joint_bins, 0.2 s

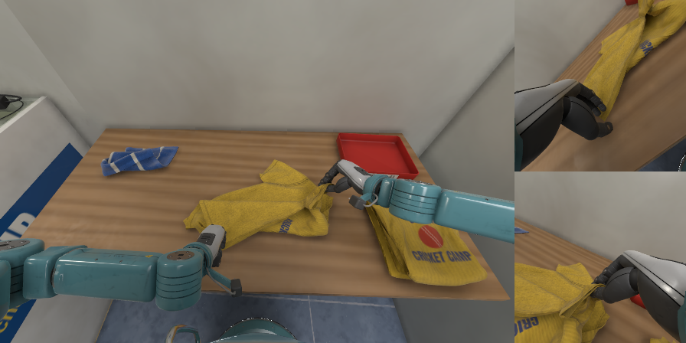R joints 62 65 -87 123 12 -39 97, 475 -186 115, 19 43 -89, 98 0 21, 0, tips 15 39 125, 22 49 125, 4 46 125. L joints 46 37 -91 134 2 -95 89, 321 99 33, 0 0 -100, -100 5 0, 24, tips 15 -28 124, 21 -67 125, 4 -67 125. Torso joints 329. Base. Head 0 50. Camera 138 0 580, 64 0 -77, 0 -100 0

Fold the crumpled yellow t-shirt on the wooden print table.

125 127 129 133 123 123 131 0 128 128 128 128 128 128 128 128 128 136 128 131 124 138 132 127 69 128 128 128 128 128 128 129 128 129 128 128 128 128 128 128
